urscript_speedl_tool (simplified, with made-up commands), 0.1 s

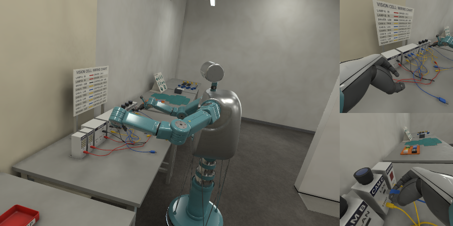R -219 596 1768, -74 66 11, 23 9 97, 3, tips 16 34 124, 17 60 125, 6 44 63. L -197 462 1026, 36 74 56, 84 0 -54, 12, tips 15 -28 125, 15 -66 125, 6 -44 74. Base. Camera 694, 5 31 95, 99 -14 0

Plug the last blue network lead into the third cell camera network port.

right: speedl(in_tool([0.000, 0.000, 0.000, 0.00, 0.00, 0.00]), a=5)
right: rq_move(255)
right: set_thumb([0.000, 0.000, 0.000])
right: set_index([0.000, 0.000, 0.000])
right: set_middle([0.000, 0.000, 0.000])
left: speedl(in_tool([0.000, 0.000, 0.000, 0.00, 0.00, 0.00]), a=5)
left: rq_move(223)
left: set_thumb([0.000, 0.000, 0.000])
left: set_index([0.000, 0.000, 0.000])
left: set_middle([0.000, 0.000, 0.000])
set_base([0.000, 0.000, 0.00])
